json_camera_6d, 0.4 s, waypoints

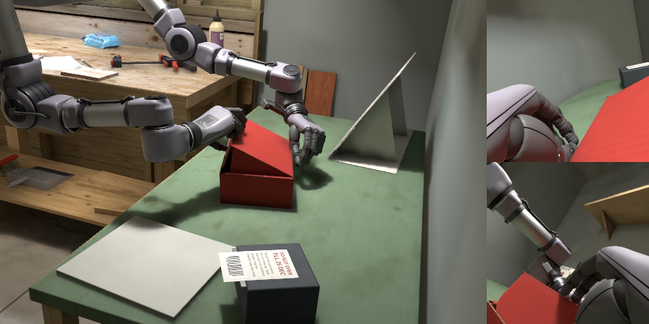R -29 -65 1141, 47 34 81, 54 -84 5, 51, tips 16 13 125, 23 79 126, 5 79 126, -11 41 66, -27 39 61. L 137 1 1178, -18 96 -20, -57 6 82, 0, tips 17 -49 121, 22 -61 125, 5 -44 122, -11 -41 60, -27 -39 54. Base. Camera 515, 5 -92 -39
{"right": {"position": [-0.029, -0.065, 1.141], "rotation": [-0.700, -0.414, 0.581, 0.536, -0.843, 0.045], "gripper": 0.051, "thumb": [0.016, 0.013, 0.125], "index": [0.023, 0.079, 0.126], "middle": [0.005, 0.079, 0.126], "ring": [-0.011, 0.041, 0.066], "little": [-0.027, 0.039, 0.061]}, "left": {"position": [0.137, 0.001, 1.178], "rotation": [-0.801, -0.260, -0.539, -0.571, 0.065, 0.818], "gripper": 0.000, "thumb": [0.017, -0.049, 0.121], "index": [0.022, -0.061, 0.125], "middle": [0.005, -0.044, 0.122], "ring": [-0.011, -0.041, 0.060], "little": [-0.027, -0.039, 0.054]}, "base": [0.000, 0.000, 0.000]}

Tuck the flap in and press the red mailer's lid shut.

{"right": {"position": [-0.042, -0.042, 1.128], "rotation": [-0.624, -0.535, 0.570, 0.702, -0.703, 0.109], "gripper": 0.050, "thumb": [0.015, 0.015, 0.125], "index": [0.023, 0.080, 0.126], "middle": [0.005, 0.080, 0.126], "ring": [-0.011, 0.039, 0.066], "little": [-0.027, 0.037, 0.060]}, "left": {"position": [0.134, 0.003, 1.179], "rotation": [-0.799, -0.259, -0.542, -0.575, 0.067, 0.816], "gripper": 0.001, "thumb": [0.016, -0.043, 0.123], "index": [0.022, -0.060, 0.125], "middle": [0.005, -0.048, 0.125], "ring": [-0.012, -0.041, 0.060], "little": [-0.027, -0.039, 0.054]}, "base": [0.000, 0.000, 0.000]}
